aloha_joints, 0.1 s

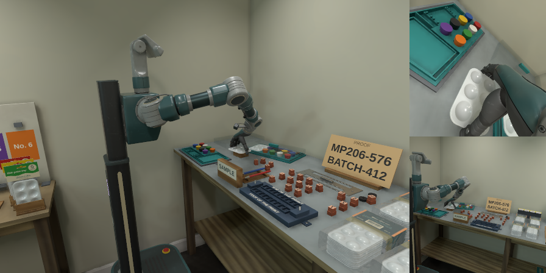R joints 105 22 -136 76 -17 43 95, 573 -16 34, 0 0 -100, -8 100 0, 96, tips 15 -22 117, 21 115 118, 4 115 120, -13 115 117, -28 108 99. Torso joints 629. Base. Camera -199 -1186 488, 42 87 -25, 90 -44 -4
[1.840, 0.377, -2.379, 1.330, -0.289, 0.750, 1.654, 1.00, 0.015, -0.022, 0.117, 0.021, 0.115, 0.118, 0.004, 0.115, 0.120, -0.013, 0.115, 0.117, -0.028, 0.108, 0.099, 0.629, 0.000, 0.000, 0.000]

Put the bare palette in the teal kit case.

[1.854, 0.396, -2.350, 1.348, -0.332, 0.765, 1.697, 1.00, 0.015, -0.013, 0.121, 0.021, 0.106, 0.122, 0.004, 0.108, 0.123, -0.013, 0.114, 0.118, -0.028, 0.105, 0.102, 0.629, 0.000, 0.000, 0.000]
